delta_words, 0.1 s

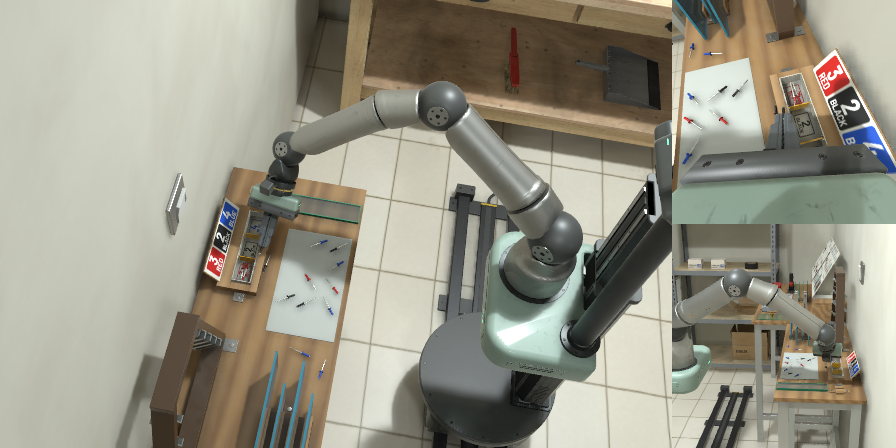R -69 1600 914, -23 72 -65, -94 0 34, 1. Camera 1659, 5 86 52, 100 -6 0

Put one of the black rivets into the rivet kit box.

R left 27 down 8 away 7 ccw 9 close 1
